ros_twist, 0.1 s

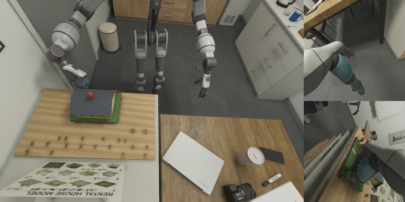R 314 -554 821, 55 -13 -83, 24 97 1, 12, tips 21 35 153, 23 80 154, 9 55 79. L 304 391 620, -14 -9 -99, -99 -3 15, 119, tips 22 14 152, 30 -130 154, 6 -130 154. Base. Camera 964 -267 1661, -49 17 -85, 20 98 8

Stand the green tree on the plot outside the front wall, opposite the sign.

right_twist: {linear: {x: 0.000, y: 0.000, z: 0.000}, angular: {x: 0.00, y: 0.00, z: 0.00}}
right_gripper: {position: 0.000}
right_thumb: {thumb_x: 0.000, thumb_y: 0.000, thumb_z: 0.000}
right_index: {index_x: 0.000, index_y: 0.000, index_z: 0.000}
right_middle: {middle_x: 0.000, middle_y: 0.000, middle_z: 0.000}
left_twist: {linear: {x: 0.000, y: 0.000, z: 0.000}, angular: {x: 0.00, y: 0.00, z: 0.00}}
left_gripper: {position: 0.119}
left_thumb: {thumb_x: 0.000, thumb_y: 0.000, thumb_z: 0.000}
left_index: {index_x: 0.000, index_y: 0.000, index_z: 0.000}
left_middle: {middle_x: 0.000, middle_y: 0.000, middle_z: 0.000}
cmd_vel: {linear: {x: 0.000, y: 0.000}, angular: {z: 0.00}}
